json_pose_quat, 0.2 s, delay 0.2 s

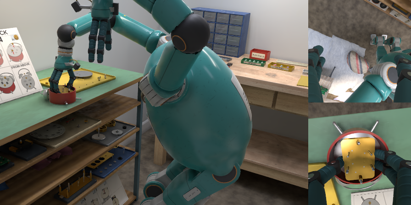R 516 -51 51, 7 7 -99, 43 90 10, 49, tips 0 -34 145, 12 33 146, -12 33 146. L 248 362 328, 0 0 -100, 0 -100 0, 126, tips 0 75 145, 12 -74 147, -12 -74 147. Base. Camera 14 1334 559, 8 -93 -36, -99 -11 6
{"right": {"position": [0.516, -0.051, 0.051], "rotation": [0.028, 0.221, 0.974, 0.042], "gripper": 0.049, "thumb": [0.000, -0.034, 0.145], "index": [0.012, 0.033, 0.146], "middle": [-0.012, 0.033, 0.146]}, "left": {"position": [0.248, 0.362, 0.328], "rotation": [0.000, 1.000, 0.000, 0.000], "gripper": 0.126, "thumb": [0.000, 0.075, 0.145], "index": [0.012, -0.074, 0.147], "middle": [-0.012, -0.074, 0.147]}, "base": [0.000, 0.000, 0.000]}

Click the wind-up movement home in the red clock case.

{"right": {"position": [0.517, -0.050, 0.051], "gripper": 0.035, "thumb": [0.000, -0.032, 0.145], "index": [0.012, 0.032, 0.146], "middle": [-0.012, 0.031, 0.146]}}
